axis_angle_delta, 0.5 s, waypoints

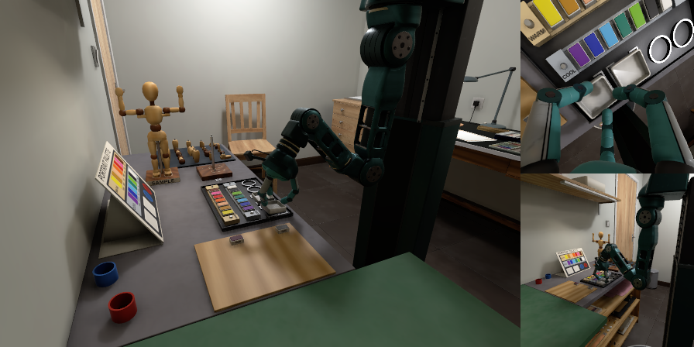R 366 -108 846, 1 -31 -95, -95 -30 9, 41, tips 0 -34 152, 16 9 148, -30 17 153. Base. Camera 795 501 1215, -50 -78 -37, -84 54 -1

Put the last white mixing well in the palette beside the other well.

position: 0.1 0.0 -0.5; rotation: -0.59 0.80 0.01 5.4; gripper: 2.5; thumb: 0.0 1.3 -0.5; index: -0.2 -0.1 -0.1; middle: 1.7 -1.0 -0.6
base: 0.0 0.0 0.0
